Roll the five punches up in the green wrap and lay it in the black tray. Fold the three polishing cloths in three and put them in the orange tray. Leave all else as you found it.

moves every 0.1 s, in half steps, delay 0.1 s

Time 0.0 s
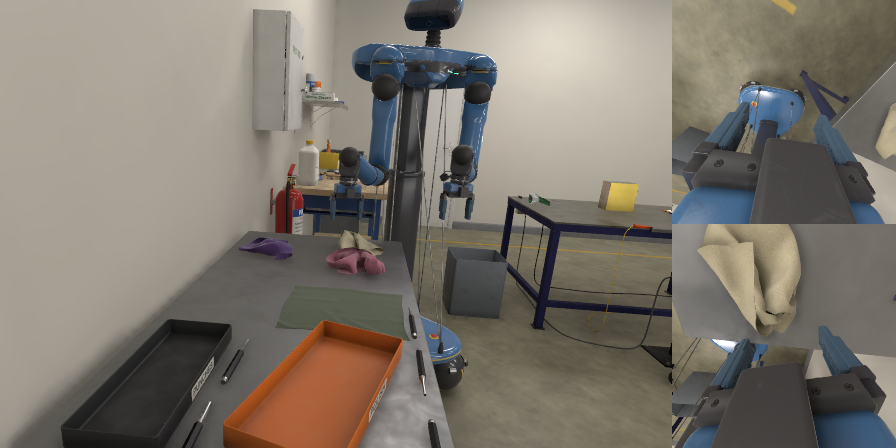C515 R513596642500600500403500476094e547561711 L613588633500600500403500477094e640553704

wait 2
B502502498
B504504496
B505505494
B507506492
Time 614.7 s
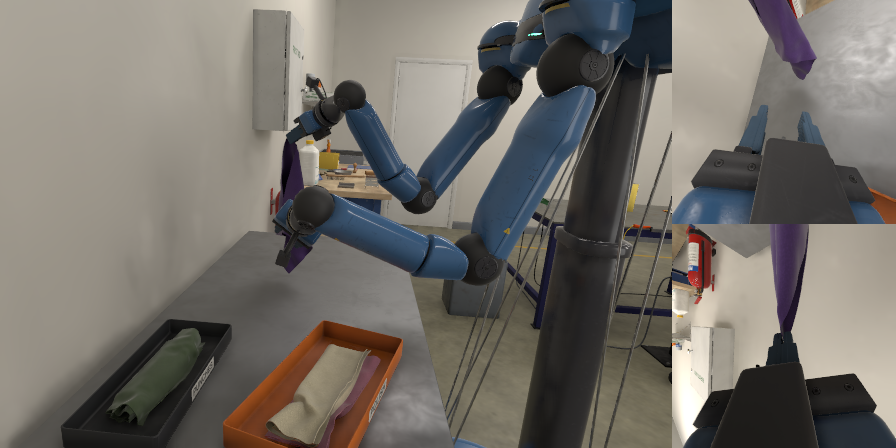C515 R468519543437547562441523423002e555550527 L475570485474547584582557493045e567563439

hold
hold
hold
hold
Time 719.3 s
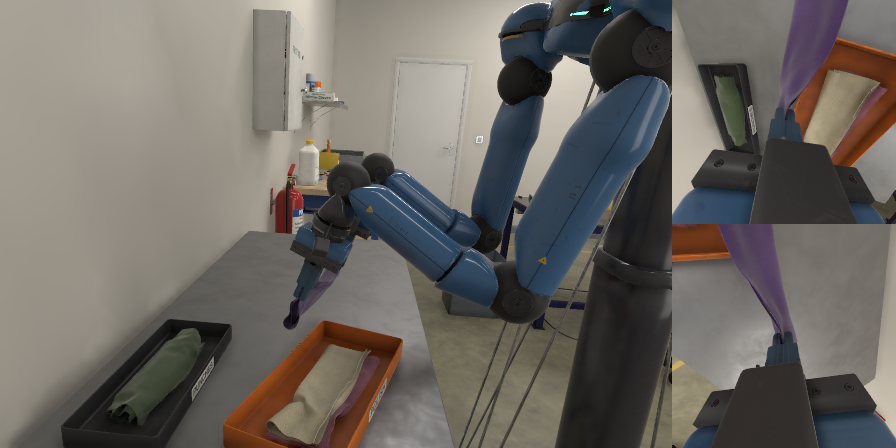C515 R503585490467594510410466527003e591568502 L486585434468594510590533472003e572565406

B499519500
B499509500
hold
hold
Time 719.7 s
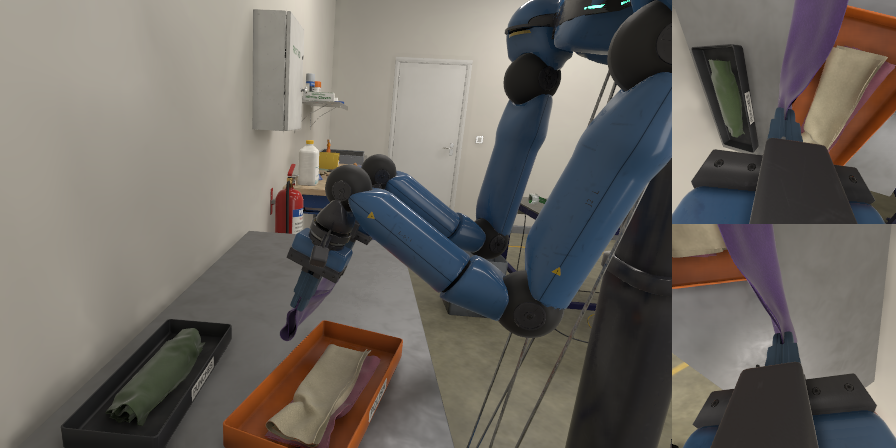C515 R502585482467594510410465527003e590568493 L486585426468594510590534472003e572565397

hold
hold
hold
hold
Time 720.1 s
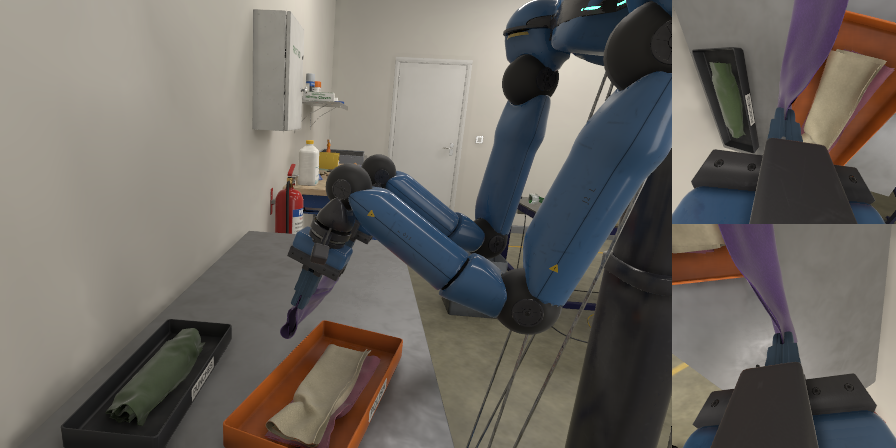C515 R502585483467594510410466527003e590568493 L486585427468594510590533472003e572565397

hold
hold
hold
hold
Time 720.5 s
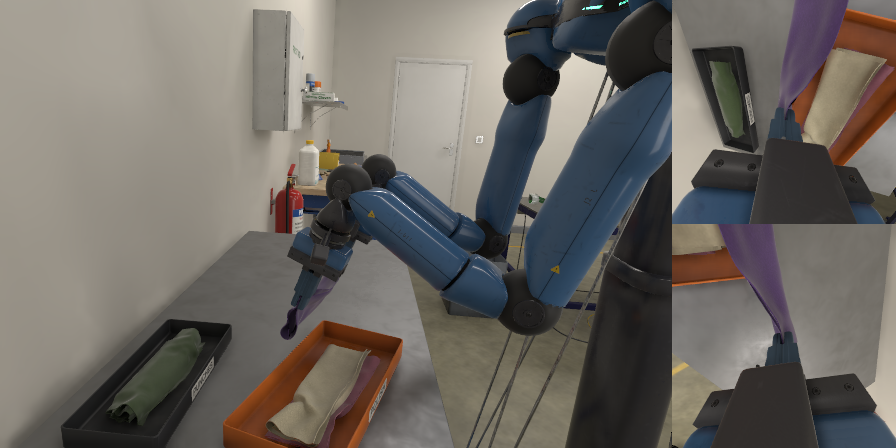C515 R503585483467594510410466527003e590568493 L486585427468594510590533472003e572565397

R500500497 L500500497
R501500490 L500500489
R502498480 L500500480
R504498465500502500500 L499498466500502500500
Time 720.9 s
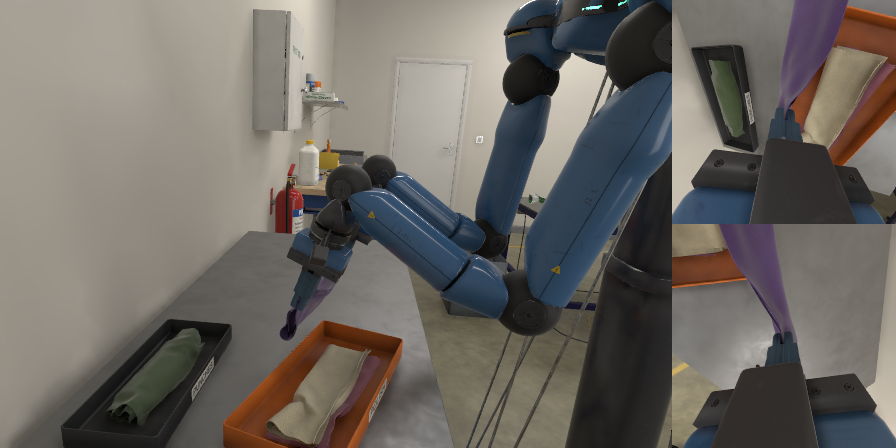C515 R503585481467594510410466527003e590567492 L485585425468594510590533472003e572565396

R505500452500504500500 L499498452
R506502442500504500500 L500500442500502503500
R504502438500504500500 L499500438500502503500
R504500438 L497500439500502500500
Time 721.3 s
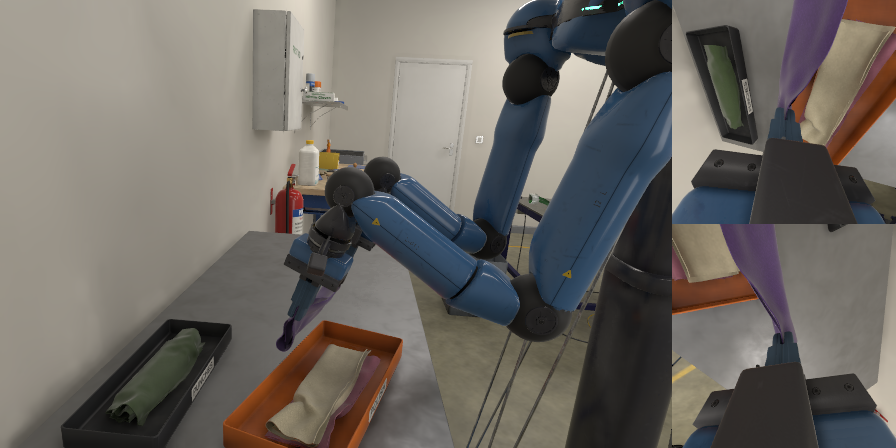C515 R503585470467594511411466529003e589567490 L485585415467594511589534471003e574566394

R503500442500502500500 L497500442500504500500
R502502443499504499500 L496502443
R500504445 L496502446499502501500
R502506443499502501500 L495506445
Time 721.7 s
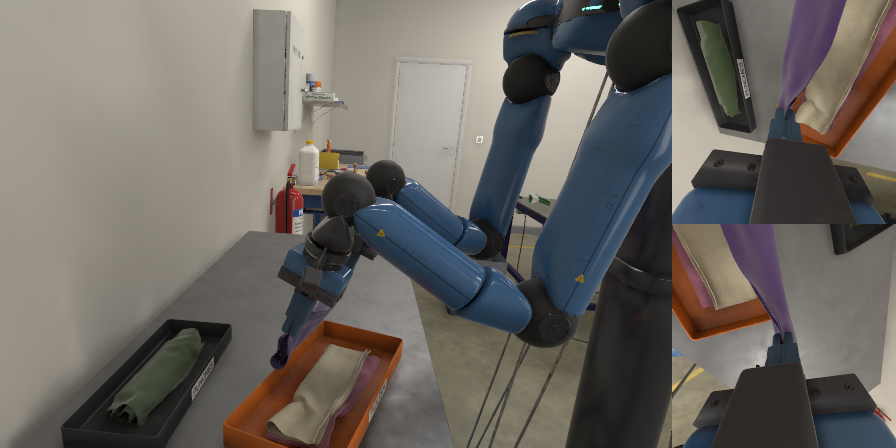C515 R504586456468594512412466532003e585566485 L484586401468594511588534468003e574566390

R500508442499502501500 L495508445500502500500
R500510445500502500500 L495510448500504500500
R500512450500502500500 L496512452
R499512463 L496512463
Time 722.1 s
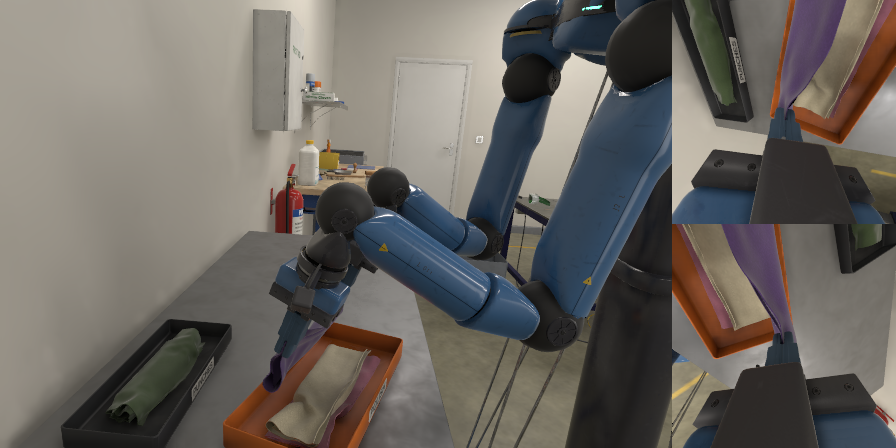C515 R504588445468594512412465533003e583565481 L483588390468594512588534467003e574566388

R500512477500502500500 L497512477
R501516490 L498516490499502501500
R500518497 L501520499
R500522500499500501500 L500520503501500501500
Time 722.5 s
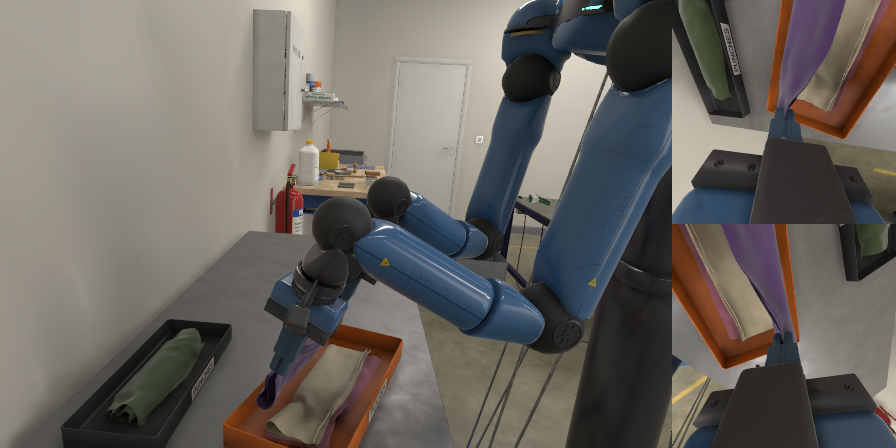C515 R504591441468594513413465534003e582564479 L483591386468594512587534466003e575566386

R499522501 L499520501
R499518501500500503500 L499518499500500503500
R500512500 L500514500500500503500
hold
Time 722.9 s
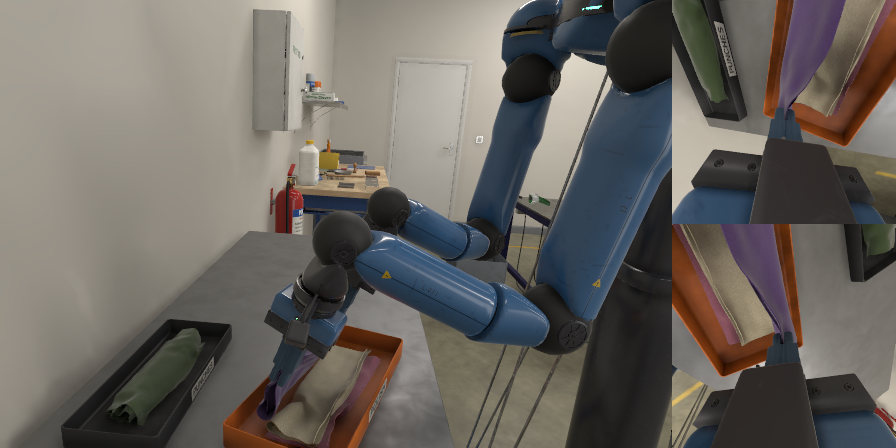C515 R503596441467593513413464534003e583565480 L482595386467594512587535466003e577567387

R501502501
hold
hold
hold
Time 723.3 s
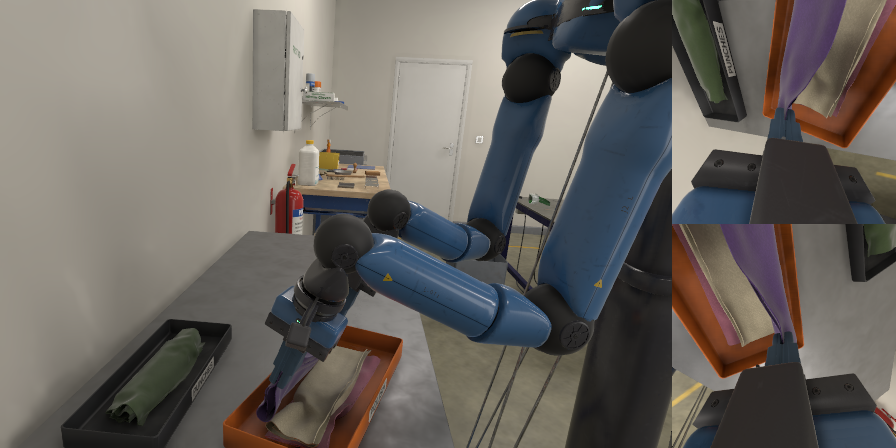C515 R503596441467593513413464534003e583565480 L482596386467593513587536466003e577567387

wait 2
R501502499 L501502499
R503506497 L503506497
R506510497501500501500 L504510496501500501500
R507512496 L507514496
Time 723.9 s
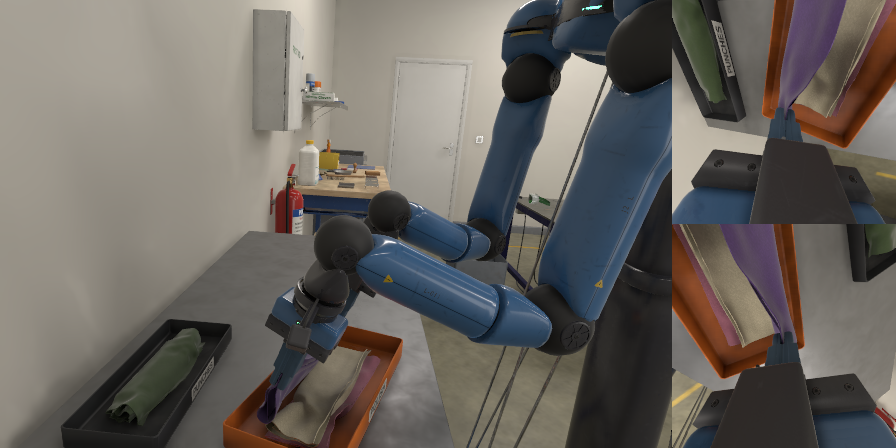C515 R504597441467593513413464534003e584565480 L483597386467593513587536466003e578567387

R508512494 L507514496501500504500
R510512496500500503500 L507514496
R508512497501500504500 L510514496
R508512497 L510512496500500503500
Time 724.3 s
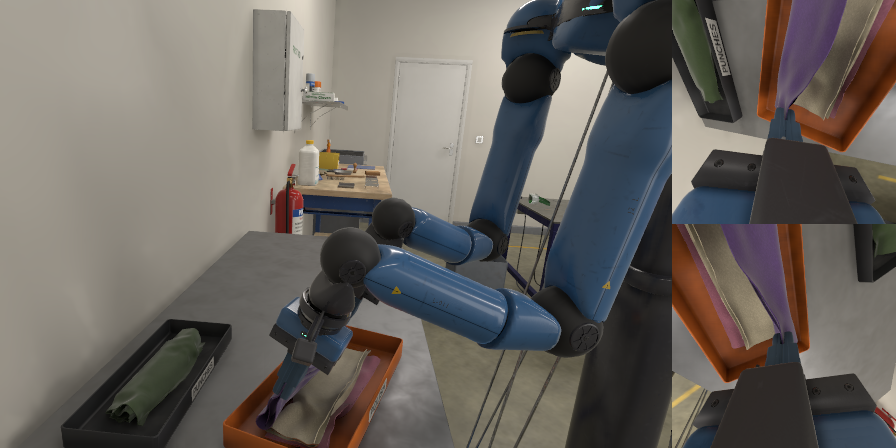C515 R505600439465593513414463534003e585565481 L484600385465593514586538467003e581567387

R510512496500500503500 L508510497501500504500
R511512497501500504500 L508512497501500504500
R511512497501500504500 L510512496501500504500
R510512496501500504500 L511512497501500504500
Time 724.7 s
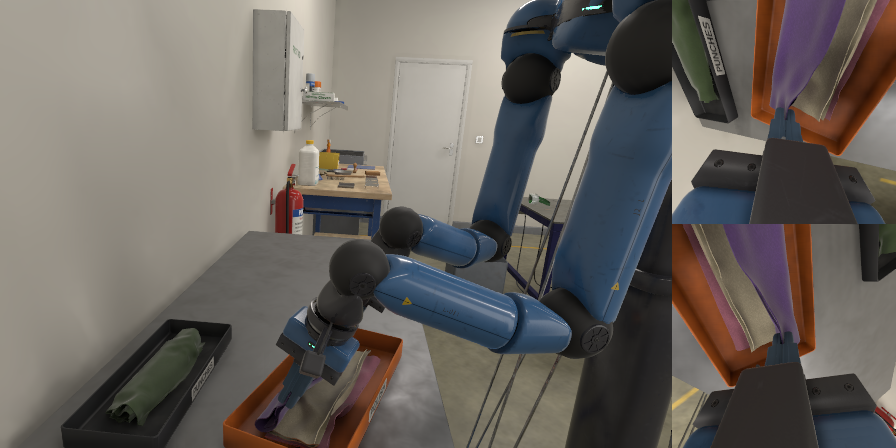C515 R508603439463592515415460533003e588566482 L486603384463592514585540467003e585568387

R513512496 L513512496501500504500
R513512496501500501500 L511512494
R511512497500500503500 L513512496501500501500
R511514494500500503500 L513512496501500501500
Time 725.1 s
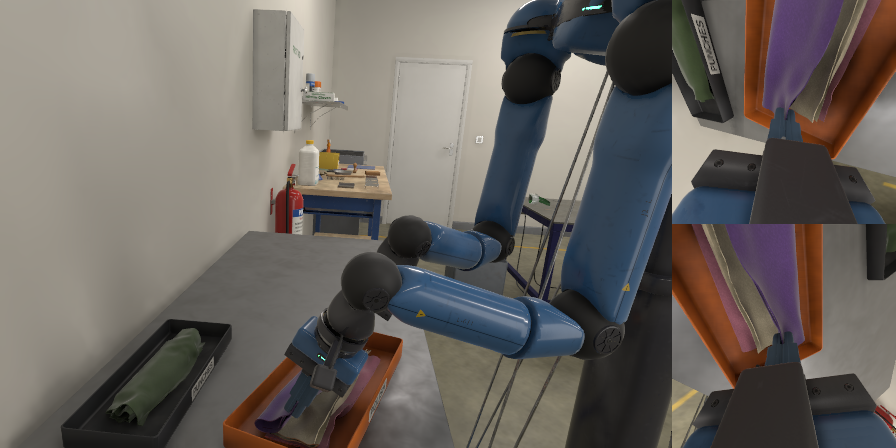C515 R510605438461591515415458533003e590567483 L488605383461591515585542467003e589568387

R514514494 L513512496500500503500
R513512496501500501500 L513514496500500503500
R511512497 L513512496
R510512496 L510510496501500501500
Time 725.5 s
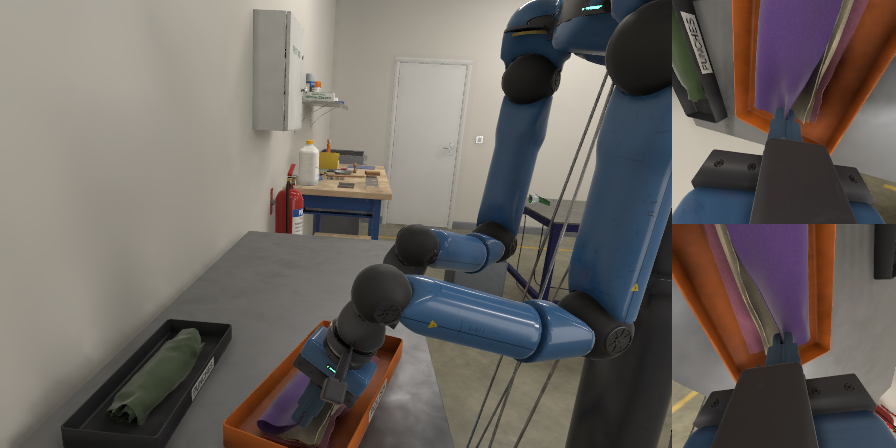C515 R512608437460590516416457533003e592567484 L491608382460590516584543467003e592568388

R510510496 L508508497
R508506497 L508508497
R507504498 L506506497
R504504499 L504504499
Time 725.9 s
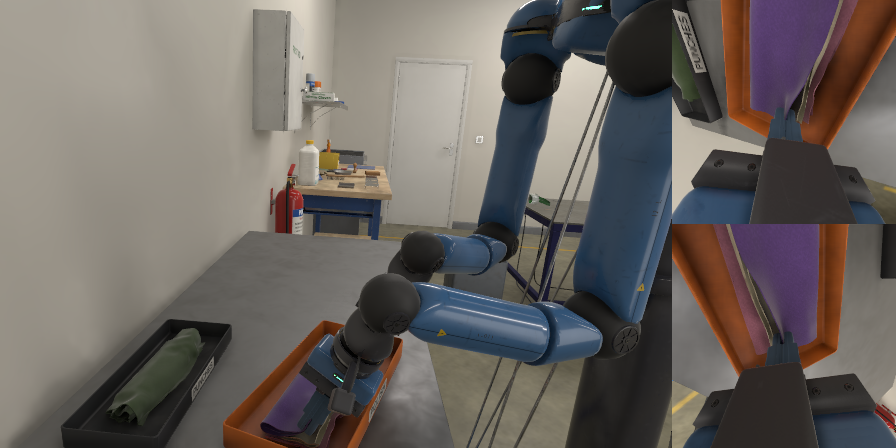C515 R515611436460590516416457533003e593567484 L493611381459590516584544468003e595569388

hold
hold
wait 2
R500498500501500501513 L500500500500500500513
hold
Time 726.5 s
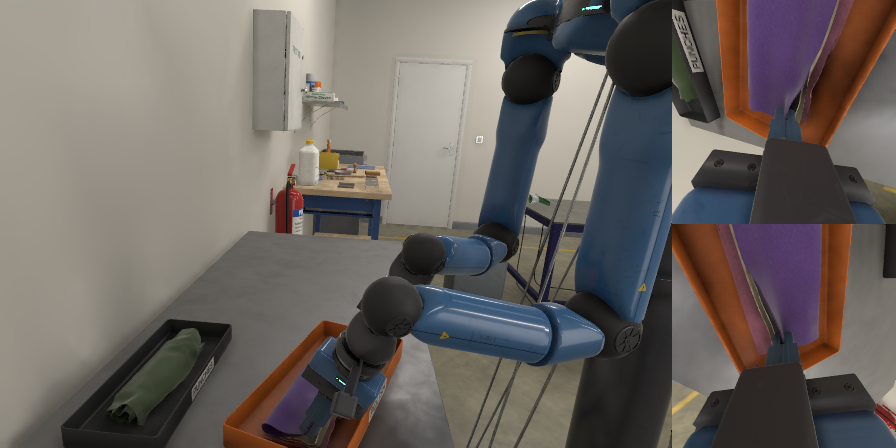C515 R515611436460590516416457533003e593567485 L494611381459590516584544468003e595569389

L500498500
hold
L501498501
R501498499
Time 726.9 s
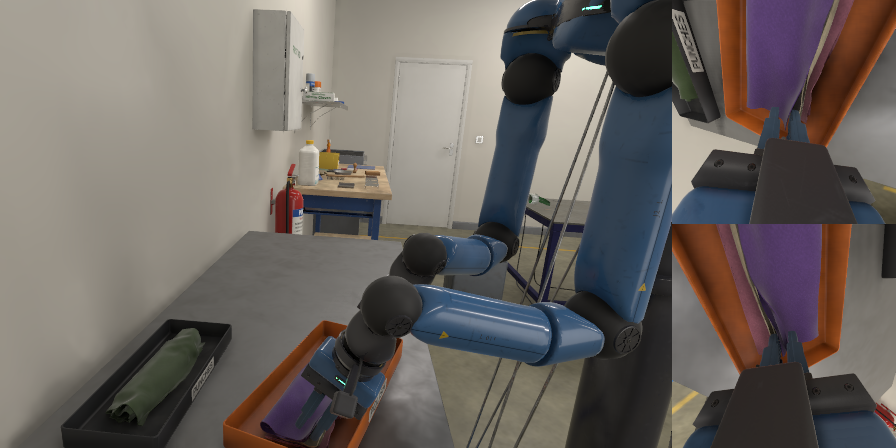C515 R515611436459590516416456532016e593567484 L494611381459590516584544468016e595569389

R503498500 L503498500
R504498499497498497500 L504498499497500497500
R507500498496498493500 L506500497496500493500
R510502496496500487500 L510500496496500487500
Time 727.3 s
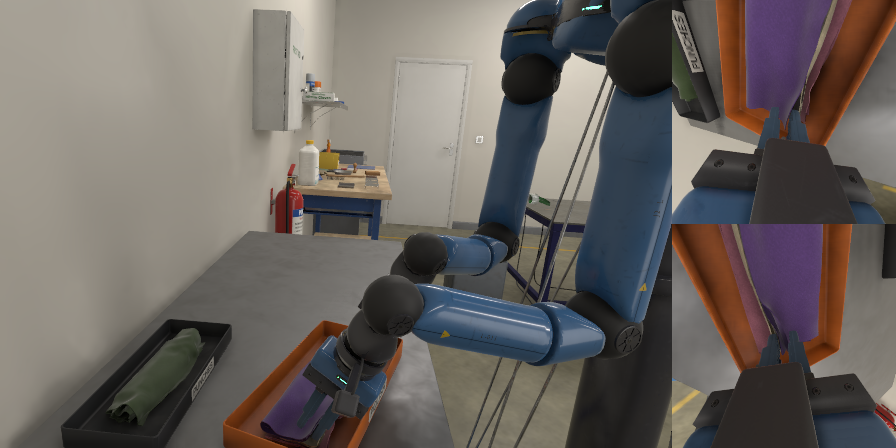C515 R516611435460590515416457532016e593567485 L494611381460590515584543467016e595569389

R513502496494500483500 L513502496494500483500
R514502494493500482500 L514502494493500482500
R514500494493500482500 L514502494493500482500
R513500496495500485500 L513500496495500485500
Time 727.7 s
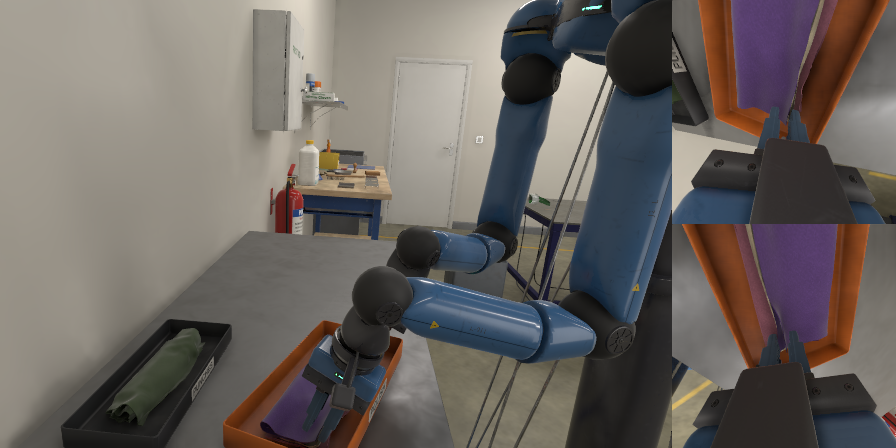C515 R518611434470595511411468534016e592567484 L497611380470595511588532466016e592568388

R511498497497500489500 L513498496496500487500
R508492497497500492500 L508492497
R506482497 L507482498499500496500
R506472497 L506472497
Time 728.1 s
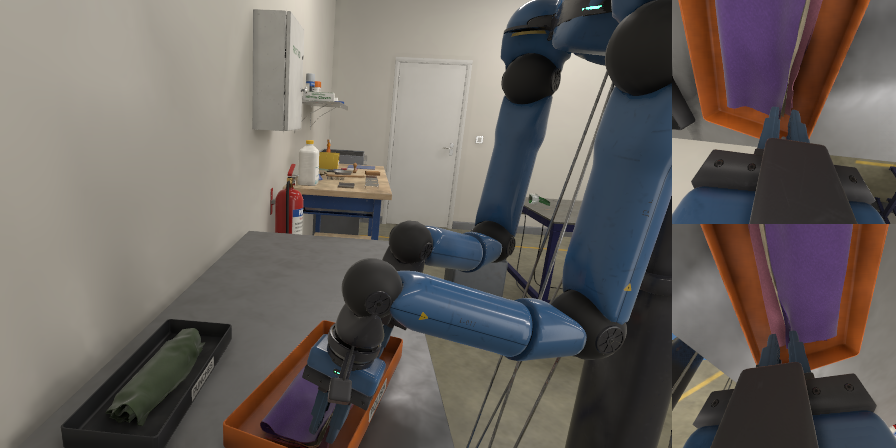C515 R520610433479597508409478535016e590567483 L499611379479597508591523465016e589568387

R504466499499500499500 L504466499
R503470500 L503470500
R503478500 L503478500
R501488499
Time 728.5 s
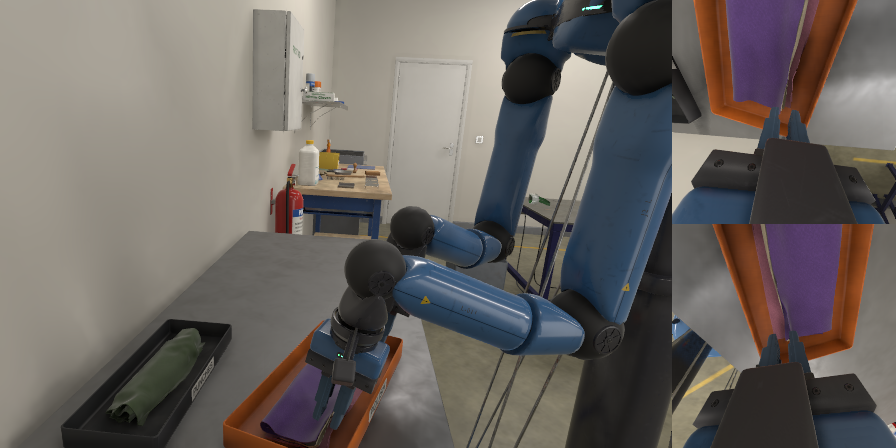C515 R521604433480598507409479535016e589566482 L500604379480598508591522465016e588568387

L500496500
hold
hold
R501490501501500501534 L500490500501500501534
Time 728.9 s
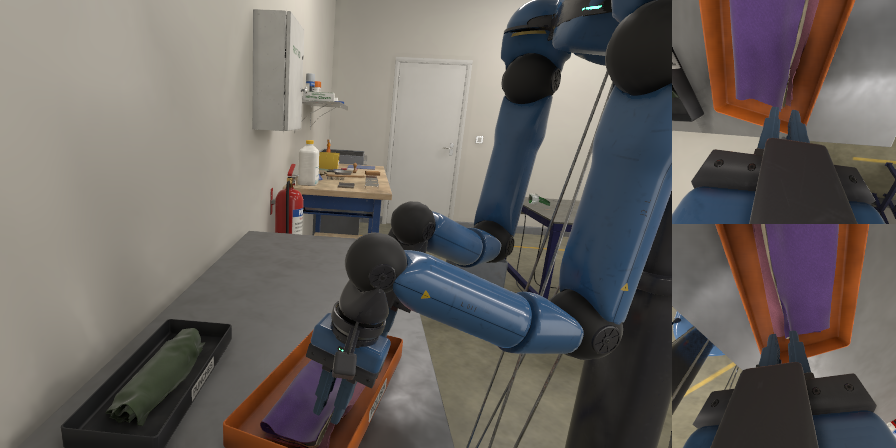C515 R522603433480598507409479535016e589566482 L500603379480598508591521465016e587568387

R503478503503500506500 L501478501501500504500
R503466506504500510500 L503464500503500508500
R504456507504498513500 L504456501504498513500
R504452507506498514500 L506452503504496513500
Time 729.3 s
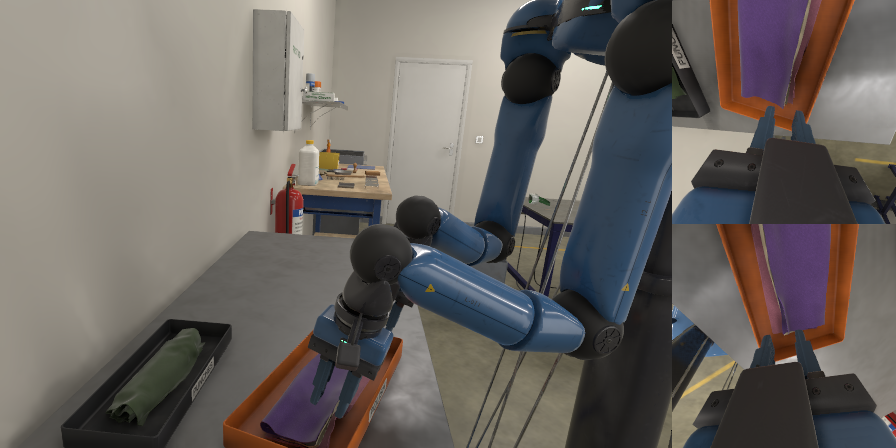C515 R522598434476597509410475534039e590566482 L500598379477597509590525465035e588568387

R504452510506498514540 L506452503504496513540
R505452515506496514540 L507452504506496514540
R505456521506496514529 L509456505506496514530
R503456528505494515500 L512456511505494515500
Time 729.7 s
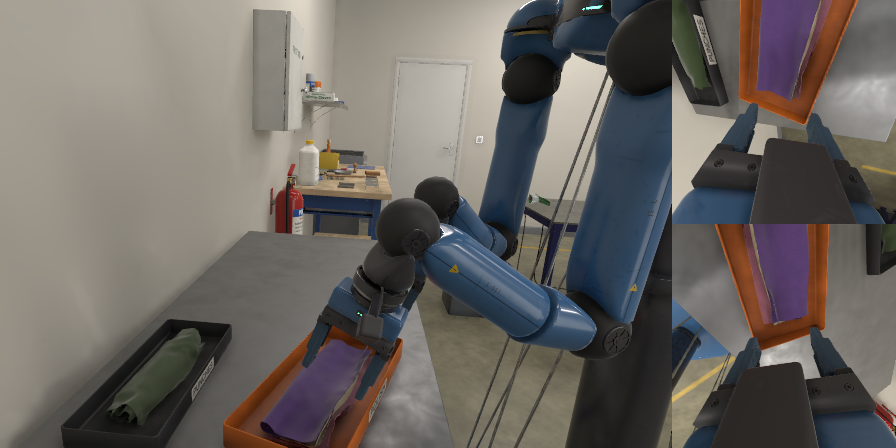C515 R523586436464593513412462530086e592567483 L502586379465593512588537470086e592568388

R503454534506492517500 L513454512505494518500
R505456535506494517500 L516456512505494515500
R505462532506494514500 L514462511504494513500
R502472524504494510500 L509474508504494510500
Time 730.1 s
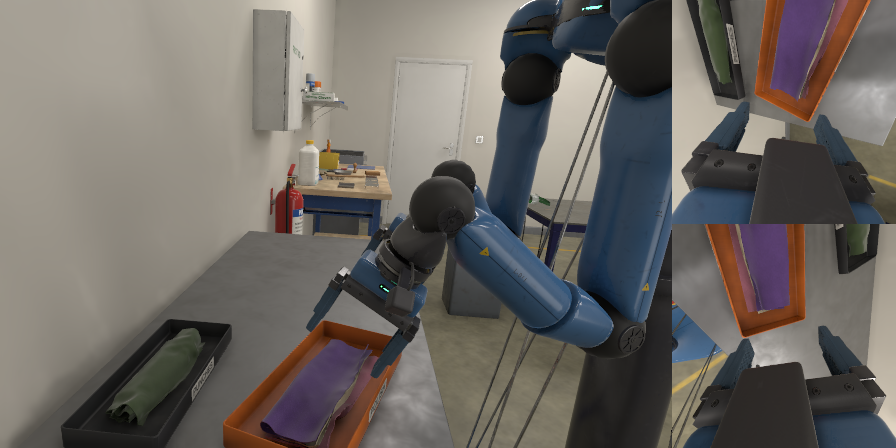C515 R524578443454588514416452525094e595568487 L505578382455588513584547474094e597568389

R500484517502496507500 L504482504503496508500
R500492508 L503490503
L501498501
hold
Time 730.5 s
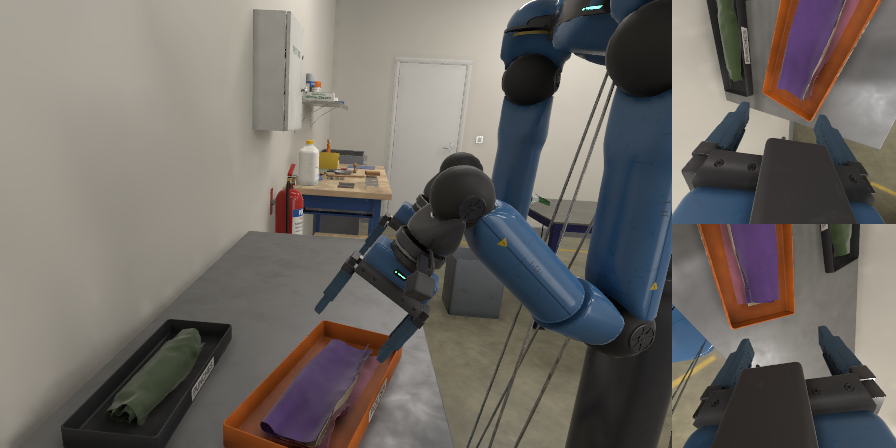C515 R524574447449585513418447522094e598568489 L506573383449585514582553478094e600568390

hold
hold
hold
hold
